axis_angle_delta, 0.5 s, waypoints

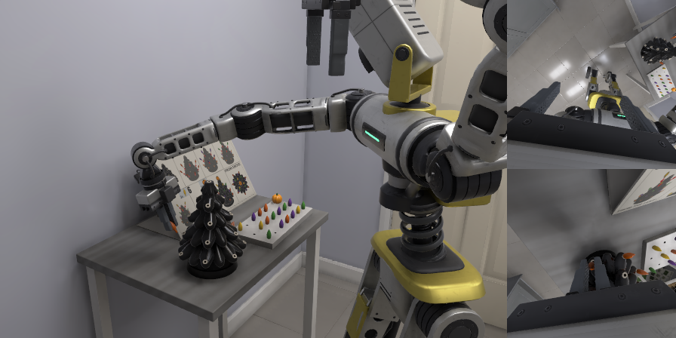R 547 -290 106, -27 0 -96, -66 -73 18, 12. L 280 195 591, 0 0 -100, 0 -100 0, 110. Base. Camera 480 864 669, -13 -93 -34, -99 14 0

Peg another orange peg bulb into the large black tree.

right position: -0.4 0.3 -0.8; rotation: -0.99 -0.07 0.12 0.2; gripper: 0.0
left position: -0.1 0.0 -0.1
base: 0.0 0.0 0.0
